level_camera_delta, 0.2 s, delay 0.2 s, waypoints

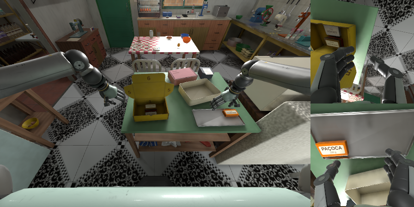R 470 567 472, -1 100 6, -100 0 -7, 112, tips 0 -66 145, 23 64 147, 0 64 147, -23 64 147. L -232 484 435, 19 96 20, -97 21 -8, 40, tips 0 30 145, 23 -28 147, 0 -28 147, -23 -27 147. Base. Head 0 49. Camera 659, 0 75 66, 100 0 0

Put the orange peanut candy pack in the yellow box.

R597518494499500499499t500500500i500500500m500500500r500500500 L499500500500500501501t500500500i500500500m500499500r500500500 B500500500 E500500
